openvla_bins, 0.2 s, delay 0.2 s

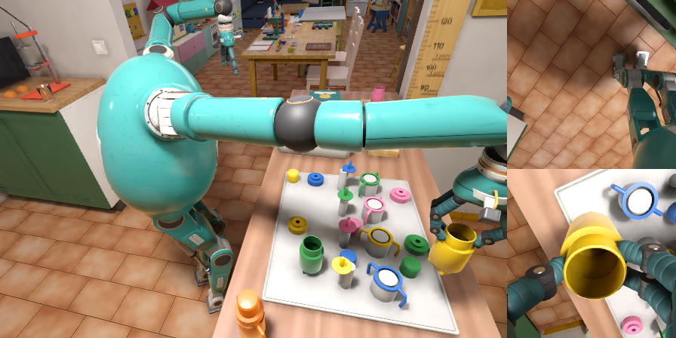R 374 119 494, 7 79 61, -85 -27 45, 35, tips 0 -25 144, 12 27 146, -12 27 146. L -102 -452 1216, 7 79 61, 37 55 -75, 126, tips 0 75 145, 12 -74 147, -12 -74 147. Base. Camera 1475, -6 -79 -61

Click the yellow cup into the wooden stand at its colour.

128 128 128 128 128 128 41 128 128 128 128 128 128 128 128 128 128 128 128 128 128 128 255 128 128 128 128 128 128 128 128 128 146 145 135
